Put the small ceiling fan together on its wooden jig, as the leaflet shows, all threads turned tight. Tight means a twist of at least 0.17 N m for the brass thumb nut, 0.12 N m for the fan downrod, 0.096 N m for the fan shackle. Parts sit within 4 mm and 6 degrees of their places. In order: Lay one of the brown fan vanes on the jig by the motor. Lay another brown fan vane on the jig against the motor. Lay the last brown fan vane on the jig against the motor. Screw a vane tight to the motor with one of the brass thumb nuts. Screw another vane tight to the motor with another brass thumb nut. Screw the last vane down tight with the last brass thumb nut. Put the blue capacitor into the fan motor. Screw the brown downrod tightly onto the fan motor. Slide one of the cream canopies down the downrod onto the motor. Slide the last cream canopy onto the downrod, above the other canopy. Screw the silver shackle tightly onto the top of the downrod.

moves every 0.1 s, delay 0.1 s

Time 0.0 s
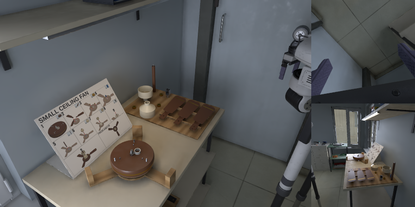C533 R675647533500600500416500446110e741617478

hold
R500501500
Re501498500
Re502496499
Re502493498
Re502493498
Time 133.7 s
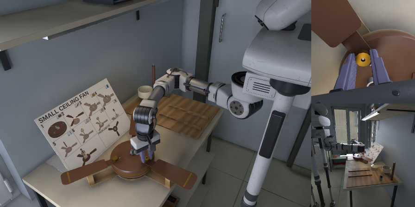C533 R486684420500600500411500455023e520631503

R500500501500561500500e500502500
R500500501500561500500
R500500501501561500500e499502499
R500500501501561501500
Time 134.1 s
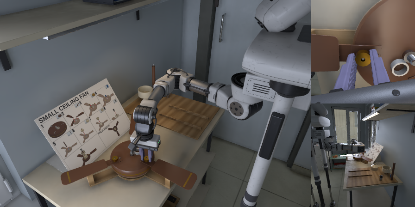C533 R486684420500600500409500541023e520631503

R500500501500561501500
R500500501500561501500e500502499
R500500501500561500500
R500500501500561500500
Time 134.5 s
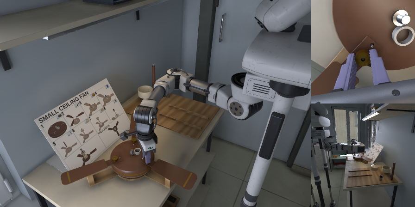C533 R486684420500600500474500597023e520632503

R500499501501561500500e499501499
R500499501501561500500
R500499501500561500500
R500499501500562500500e500504499
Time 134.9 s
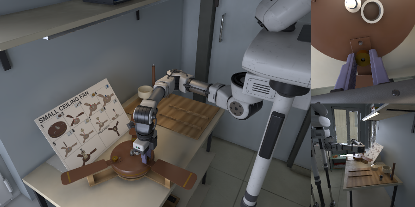C533 R486684420500600500558500581022e520633503

R500499501501562500500
R500499500501557500510
R500499500500536500508
R500499501500514500500
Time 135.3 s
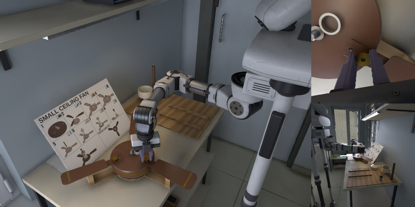C533 R486684420500600500600500508022e520634503

hold
hold
hold
hold
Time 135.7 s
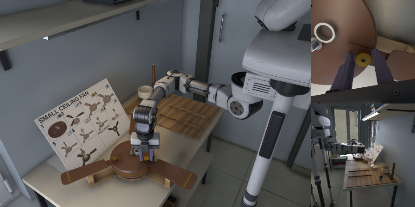C533 R486684420500600500600500496030e520634503

hold
R500500499500475500500
R500500499500451500500
R500500499500440500500e499499499
R500500500500439500500
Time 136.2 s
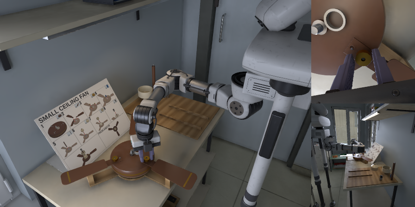C533 R486684420500600500587500549030e520633503

R500500500500439500500
R500500500500439500500
R500500500501439500500e500501500
R500500500501439499500
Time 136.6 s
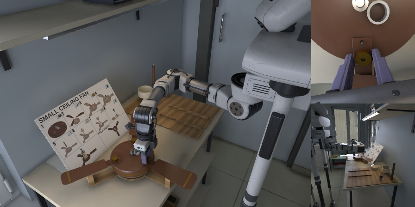C533 R486684420500600500527500596030e520632503

R500500500500439499500
R500501500500439499500
R500500500500439500500
R500500500500439500500e500500500
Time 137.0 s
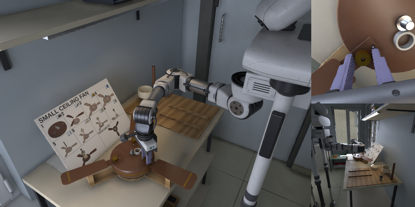C533 R486684420500600500443500582030e520631503

R500500500500439500500
R500500500500439499500
R500499500500439499500
R500500500500439499500
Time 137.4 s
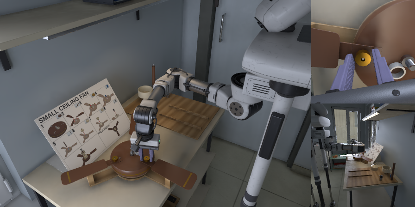C533 R486684420500600500400500508030e520631503

R500500500500439500500e501503501
R500500500500439500500
R500500500500439499500
R500500500500439499500
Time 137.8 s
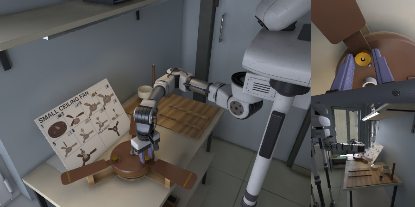C533 R486684420500600500431500428030e520631503

R500500500500439500500
R500500500500439500500e500500500
R500500500501439500500
R500500500500439499500
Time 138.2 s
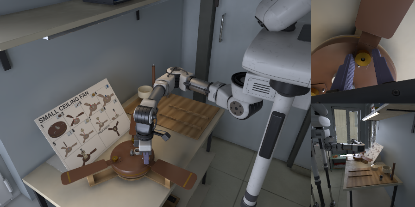C533 R486684420500600500523500403030e520630503

R500500500500439499500e500502500
R500500500500443500470
R500500500500463500500
hold
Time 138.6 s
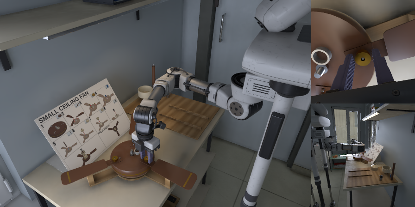C533 R486684420500600500581500442030e520630503

hold
hold
hold
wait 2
R500500500500524500500
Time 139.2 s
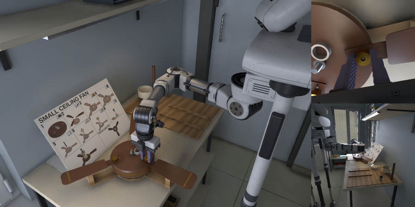C533 R486684420500600500584500446023e520630503

R500500500500549500500
R500500500500560501500e500500500
R500500500500561501500
R500500500500561500500e500502500
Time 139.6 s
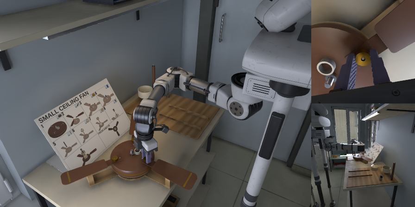C533 R486684420500600500533500405023e520630503

R500500500500561500500
R500500500500561500500e500502500
R500500500500561501500
R500500500500561501500
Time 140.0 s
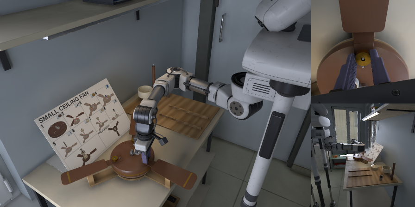C533 R486684420500600500457500410023e520630503

R500500500500561501500e500502500
R500500500500561500500
R500500500500561500500
R500500500500561501500e500501500
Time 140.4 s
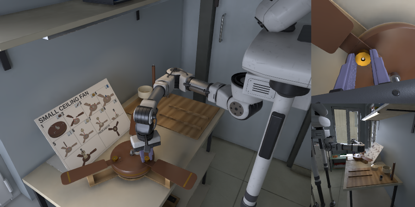C533 R486684420500600500403500476023e520631503

R500500500500561501500
R500500500500561501500
R500500500500561501500e501504501
R500500500500562501500
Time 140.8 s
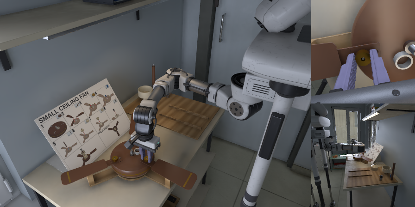C533 R486684420500600500420500560023e520631503

R500500500500562501500
R500500500500561501500
R500500500500561501500
R500500500500561500500e499504498
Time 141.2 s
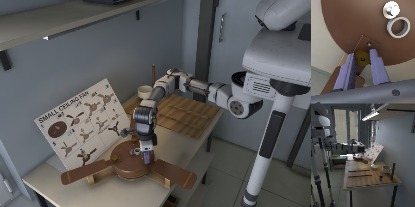C533 R486684420500600500496500600023e520632503

R500499500500561500500
R500499500500561500500
R500499500500561500500
R500499500500561501500e500501500
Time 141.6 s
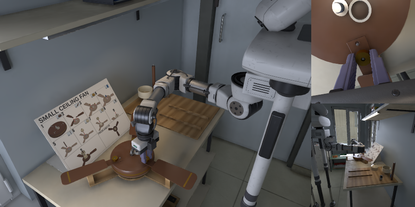C533 R486684420500600500575500566023e520633503

R500499500500557501510
R500499500500537500507
hold
R500500500500502500500
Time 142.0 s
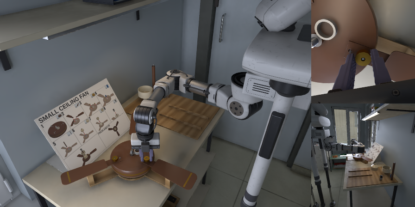C533 R486684420500600500600500498033e520633503

hold
hold
hold
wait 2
R500500500500476500500
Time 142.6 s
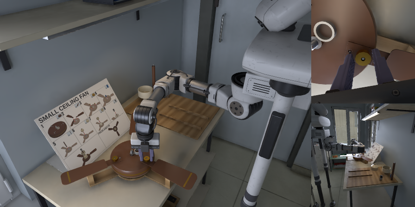C533 R486684420500600500600500496030e520633503

R500500500500451500500e500500500
R500500500500440499500
R500500500500439499500
R500499500500439500500
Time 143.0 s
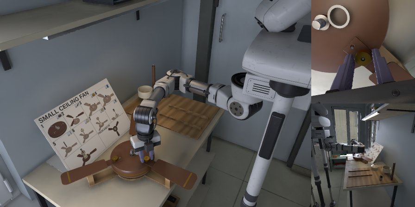C533 R486684420500600500587500549030e520633503

R500500500500439500500e500499500
R500500500500439500500
R500500500500439500500
R500500500500439500500
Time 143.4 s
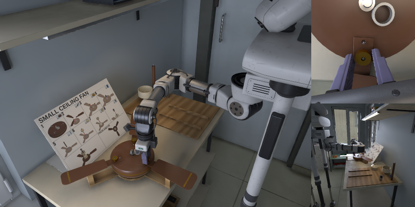C533 R486684420500600500517500599030e520632503

R500500500500439499500e500501500
R500500500500439499500
R500500500500439500500
R500500501500439500500
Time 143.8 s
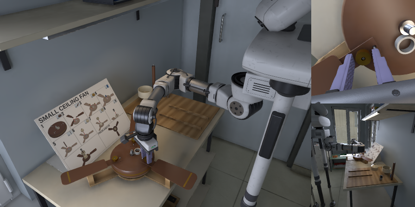C533 R486683420500600500434500575030e520631503

R500500500500439500500e500499500
R500500500500439500500
R500500500500439499500
R500500500500439499500e500501500
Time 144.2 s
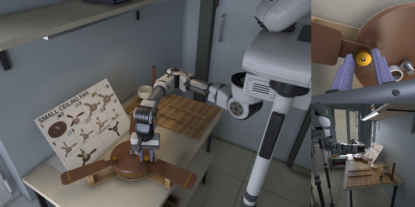C533 R486684420500600500401500486030e520630503

R500500500500439499500
R500500500500439500500
R500500500500439500500
R500500500500439500500e500500500
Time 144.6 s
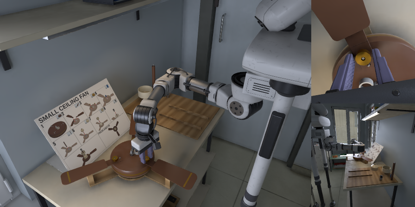C533 R486684420500600500439500421030e520630503

R500500500500439499500
R500500500500439499500
R500499500500439500500
R500500500500439500500
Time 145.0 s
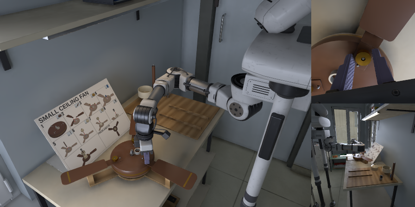C533 R486684420500600500523500403030e520630503

R500500500501443500470
R500500500501463500500
R500500500500485500500
hold
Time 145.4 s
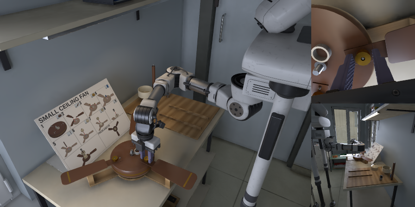C533 R486684420500600500583500445030e520629503

hold
hold
hold
hold
R500500500500525500500
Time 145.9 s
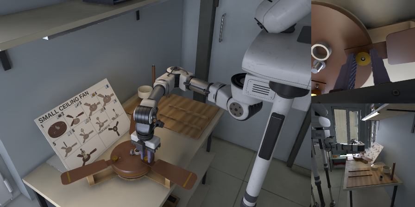C533 R486684420500600500585500447024e520629503

R500500500500550500500
R500500500500560500500
R500500500500561500500
R500500500500561501500
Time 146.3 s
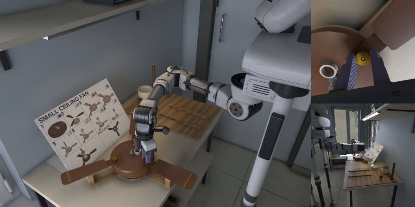C533 R486684420500600500533500406024e520628503

R500500500500561501500
R500500500500561501500
R500500500500561500500e499505500
R500500500500561501500
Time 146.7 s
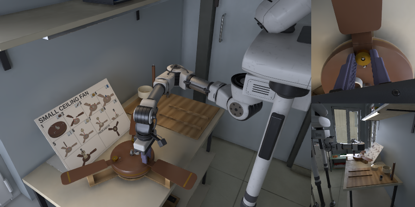C533 R486684420500600500448500415024e520627503

R500500500500561501500
R500500500500561501500e500501501
R500500500500562501500
R500500500500562501500
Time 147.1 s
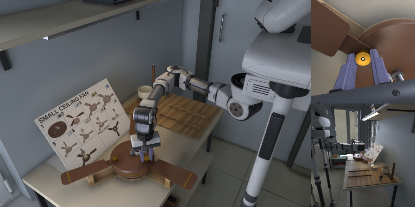C533 R486684420500600500401500487024e520628503

R500500500500561501500
R500500500500561501500
R500500500500561501500e500501500
R500500500500561501500
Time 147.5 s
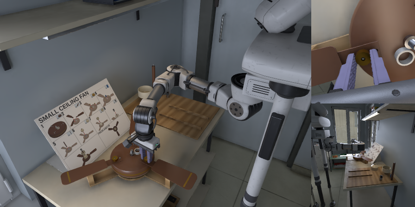C533 R486684420501600500427501569024e520627503

R500500500500561501500
R500500500501561501500
R500499500501561501500
R500499500501561501500e499499499
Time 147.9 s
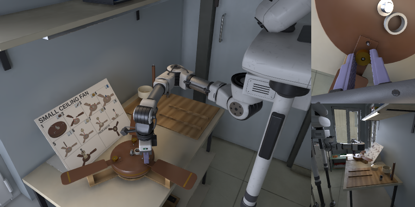C533 R486684420500600500507500600024e520627503

R500499500500561500500
R500499500500561500500
R500499500500562500500
R500499500500562501500e500499500
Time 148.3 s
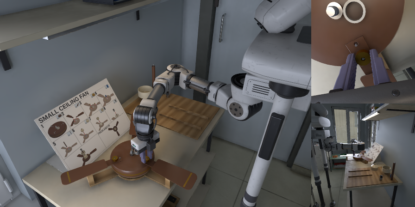C533 R486684420500600500588500548024e520626503

R500499500500557501510
R500499500500536500506
R500499500500514500500
hold
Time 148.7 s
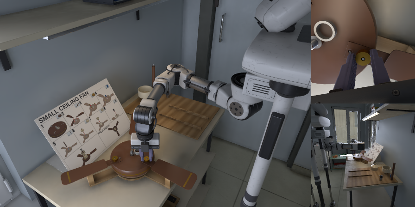C533 R486684420500600500600500496028e520626503

hold
hold
hold
hold
R500500500500478500500
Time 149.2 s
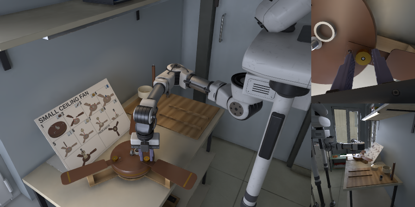C533 R486683420500600500600500496030e520626503

R500500500500455500500
R500500500500445500500
R500500500500444500500e500505500
R500500500500444500500
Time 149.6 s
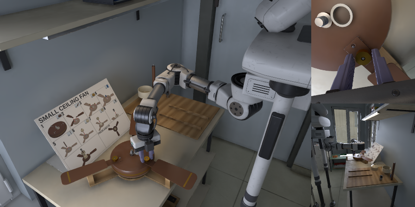C533 R486683420500600500584500554030e520625503

R500500500500444500500
R500500500501444500500
R500500500501444500500
R500500500500444499500e500502500
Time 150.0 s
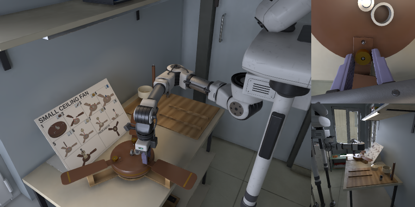C533 R486683420500600500519500598030e520626503

R500500500500444499500
R500500500500444500500
R500500500500443500500
R500500500500444499500e499505499
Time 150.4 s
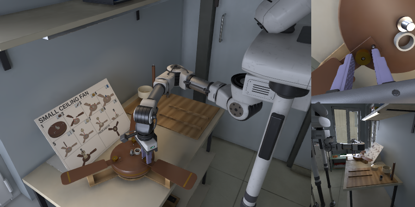C533 R486684420500600500441500581030e520627503

R500500500500444499500
R500500500500444500500
R500500500500444500500
R500500500500444500500
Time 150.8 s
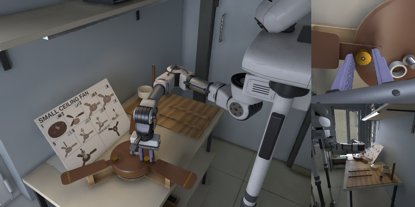C533 R486684420500600500401500513030e520628503

R500500500500447500470
R500500500500466500500
hold
hold
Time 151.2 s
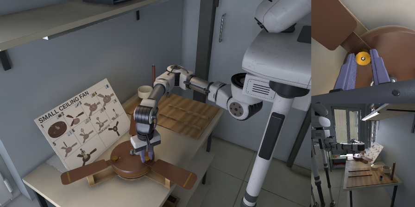C533 R486684420500600500411500454023e520627503

hold
hold
R500500500500523500500e499503499
R500500500500546500500
R500500500500557500500
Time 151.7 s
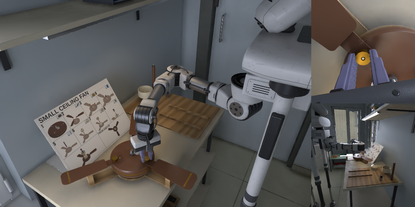C533 R486684420500600500403500474022e520628503

R500500500500557500500
R500500500500558500500e500501501
R500500500500558501500
R500500500500558501500
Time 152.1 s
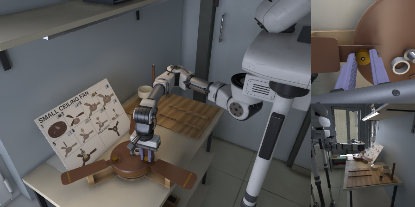C533 R486684420500600500416500554022e520628503

R500500500500557501500
R500500500500557501500
R500500500500558501500e500501500
R500500500500558501500
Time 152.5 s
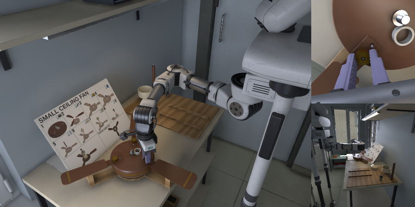C533 R486684420500600500473500596022e520627503

R500500500500557500500
R500500500500557500500
R500500500500558501500
R500500500500559501500e500500500
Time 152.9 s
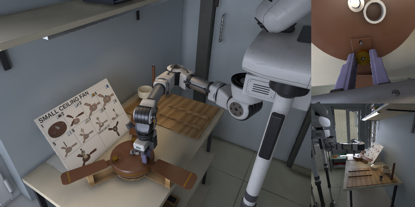C533 R486684420500600500553500585022e520626503

R500500500500556500510
R500500500500536500506
R500500500500515500500
hold
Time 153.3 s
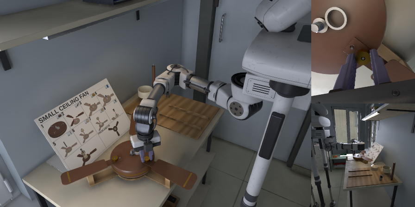C533 R486684420500600500596500528024e520626503

hold
hold
hold
hold
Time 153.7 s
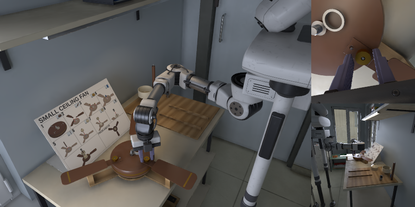C533 R486684420500600500596500527033e520626503

hold
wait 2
R500489501500499500500
R500478504500498500500
R499473518499492500500
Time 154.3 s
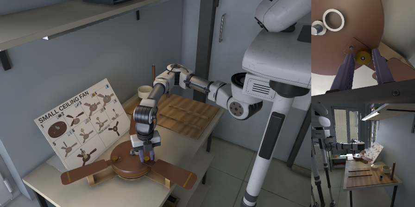C533 R486682420500600500596500528030e520625503

R498476535498485499500
R497485550498479498500
R497493558498475498500e540511531
R498497561497473498500
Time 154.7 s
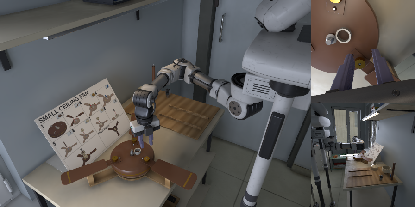C533 R486673433501600498589500546030e530622512

R498498563497473498500e542507526
R498497563498473497500e539489520
R498498562499473497500e535488516
R498499562499473497500e529491511
